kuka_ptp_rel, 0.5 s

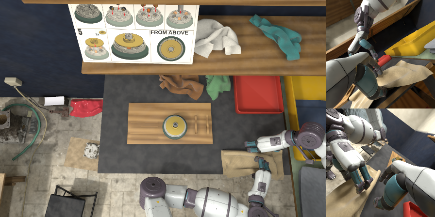R joints 101 43 -86 101 107 -62 -53, 644 -44 102, -1 0 -100, -23 97 0, 59, tips 21 19 153, 30 98 155, 6 98 154. L joints 65 28 -86 128 -29 -93 81, 559 -70 40, 55 -3 -84, -84 6 -55, 44, tips 21 -26 153, 30 -90 154, 6 -90 154. Torso joints 452. Base. Camera 458 383 1209, 25 5 -97, 19 -98 0

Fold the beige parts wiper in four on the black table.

R: GRIP(59.1)
L: PTP_REL {A1 -0.27, A2 0.01, A3 0.29, A4 0.19, A5 0.75, A6 -0.08, A7 -0.18}
L: GRIP(37.2)
L: SET_thumb({thumb_x 0.1, thumb_y -4.7, thumb_z -0.1})
L: SET_index({index_x 0.0, index_y 2.8, index_z 0.0})
L: SET_middle({middle_x -0.1, middle_y 3.7, middle_z 0.0})
